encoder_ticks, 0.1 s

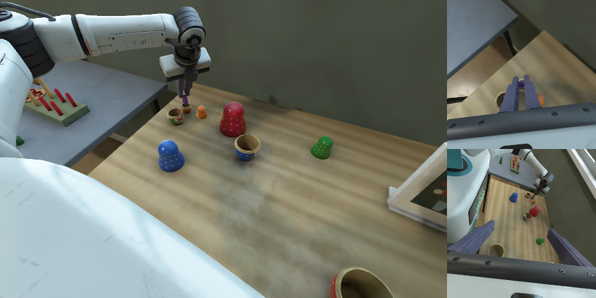R joints 91 63 -20 124 -47 91 -13, 270 -146 410, 25 74 -62, 94 -4 34, 128. L joints 98 59 -101 89 -115 87 94, 555 478 79, 23 43 -88, 89 -46 0, 13. Torso joints 391. Base. Head 33 48. Camera 136 43 449, 56 36 -75, 55 -84 0
3083,2765,1815,3461,1508,3081,1899,128,3162,2719,896,3058,742,3035,3115,13,391,0,0,2048,2424,2597

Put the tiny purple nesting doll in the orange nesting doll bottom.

3083,2764,1815,3461,1507,3081,1899,128,3145,2719,892,3056,733,3017,3118,9,391,0,0,2048,2423,2597
